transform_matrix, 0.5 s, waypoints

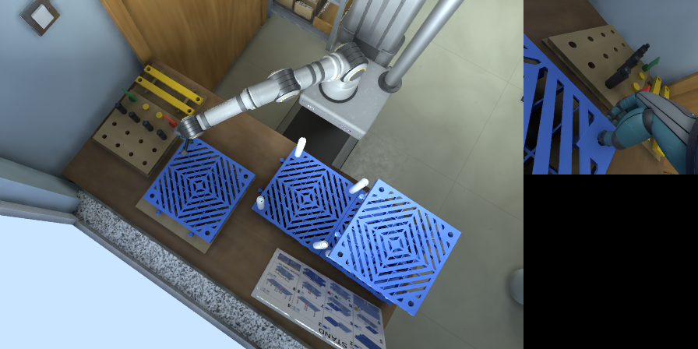R 553 -356 58, 0 21 -98, 1 -98 -21, 13, tips 13 28 104, 18 53 105, 3 54 105. Base. Camera 732 107 1264, -18 -13 -98, -56 83 -1
matrix: 1.000 0.011 -0.004 0.553 0.012 -0.978 0.209 -0.356 -0.001 -0.209 -0.978 0.058; gripper: 0.013; thumb: 0.013 0.028 0.104; index: 0.018 0.053 0.105; middle: 0.003 0.054 0.105
base: 0.000 0.000 0.000

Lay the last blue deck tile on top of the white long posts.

matrix: 0.976 -0.214 0.045 0.543 -0.218 -0.955 0.203 -0.348 -0.001 -0.208 -0.978 0.060; gripper: 0.000; thumb: 0.015 0.051 0.095; index: 0.017 0.040 0.100; middle: 0.004 0.045 0.101
